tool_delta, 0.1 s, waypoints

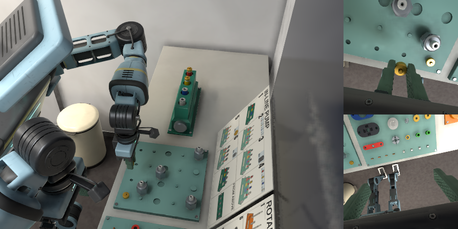R -198 603 346, 0 100 0, -17 0 -99, 110. L -142 896 712, 1 100 0, -16 0 -99, 20. Base. Camera 982, -1 69 72, 100 1 0

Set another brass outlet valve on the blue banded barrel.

R500499501501500500500 L506482484500500500480 B500500500
